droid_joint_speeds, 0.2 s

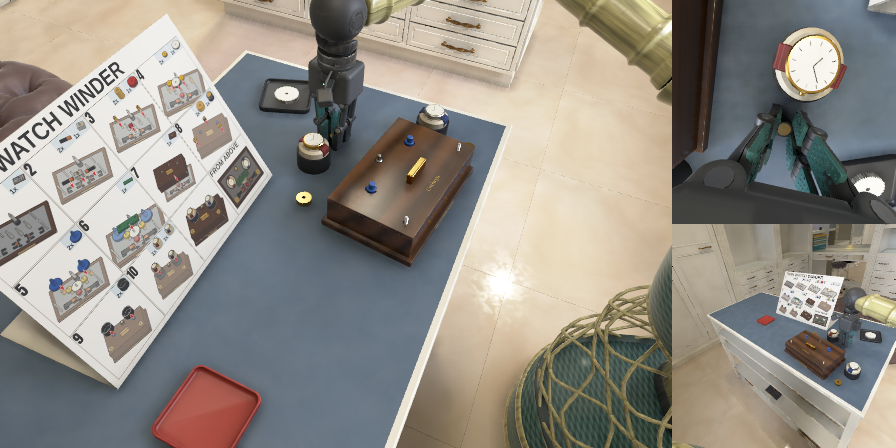R joints 113 46 75 95 106 90 -14, 781 -245 21, 0 1 -100, 87 -49 0, 17. Torso joints 406. Base. Camera 767 518 653, 0 -65 -76, -100 -4 3

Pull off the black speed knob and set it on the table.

[0.00, 0.00, 0.00, 0.00, -0.01, 0.00, -0.01, 0.69, -0.001, 0.000, 0.000, 0.00]
